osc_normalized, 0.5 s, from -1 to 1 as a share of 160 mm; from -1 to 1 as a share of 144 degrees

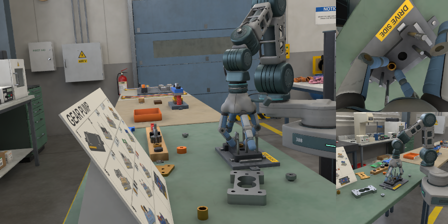R 376 -99 900, 1 0 -100, 86 -50 1, 26, tips 0 -23 157, 122 0 140, 0 21 156, -122 0 139. Base. Camera 1162 625 1177, -57 -81 -16, -81 58 -6

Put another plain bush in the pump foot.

[0.454, -0.039, 0.176, 0.000, 0.000, 0.000, 0.60, 0.000, -0.006, -0.003, 0.000, 0.000, 0.000, 0.000, -0.009, -0.008, 0.006, 0.000, 0.006, 0.000, 0.000, 0.000]
